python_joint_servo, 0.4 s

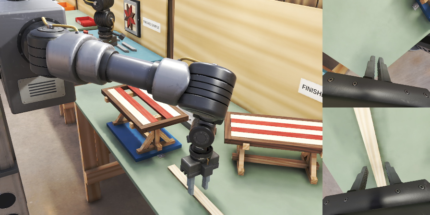R joints 86 56 -122 107 -56 -12 -132, 420 -407 33, -1 0 -100, 100 0 -1, 44. L joints 110 57 -119 119 -74 3 -91, 439 391 203, 1 0 -100, -87 -50 0, 9. Torso joints 821. Base. Camera -66 -1016 714, 44 77 -46, 87 -49 1
right.servo_j([1.495, 0.971, -2.138, 1.861, -0.977, -0.208, -2.301])
right.gripper.move(0.044)
left.servo_j([1.916, 0.997, -2.075, 2.072, -1.295, 0.057, -1.582])
left.gripper.move(0.009)
torso.move(0.821)
base.move(0.000, 0.000, 0.000)

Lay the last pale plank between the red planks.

right.servo_j([1.440, 0.963, -2.119, 1.820, -0.950, -0.225, -2.333])
